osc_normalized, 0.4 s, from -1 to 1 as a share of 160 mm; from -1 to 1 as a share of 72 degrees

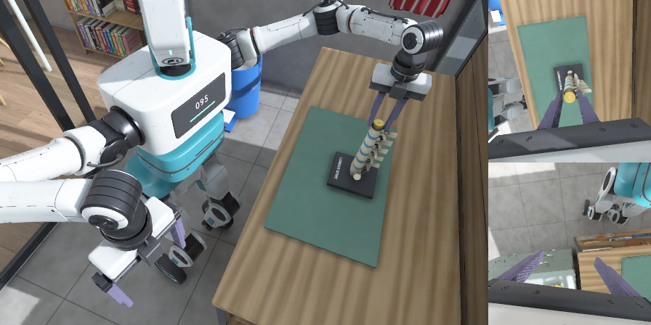R 347 -371 280, 0 0 -100, 0 100 0, 128. L 539 293 264, 0 1 -100, 96 27 0, 36. Base. Camera 600 -444 889, -35 50 -79, 80 60 2

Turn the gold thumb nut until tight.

[0.000, 0.000, 0.000, 0.000, 0.000, 0.000, -1.00, -0.001, 0.005, -0.005, -0.002, -0.004, 0.654, 0.44, 0.000, 0.000, 0.000]
